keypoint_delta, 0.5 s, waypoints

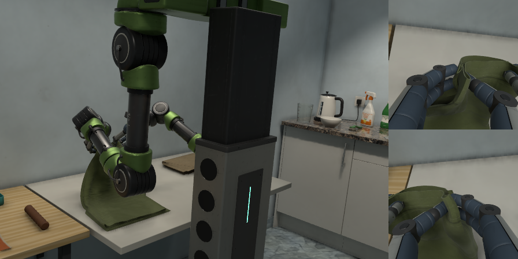R -301 411 1616, -63 72 29, 56 17 81, 1, tips 0 -14 145, 12 2 147, -12 7 146. L -380 411 1531, -32 73 61, 78 -17 61, 3, tips 0 18 145, 12 -2 147, -12 -2 146. Base. Camera 605, 1 20 98, 100 -6 0

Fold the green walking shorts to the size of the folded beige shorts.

R498501502503500502498499495t500530482i500477486m500478488 L498502501497500498503499503t500470484i500525485m500521488 B482500500
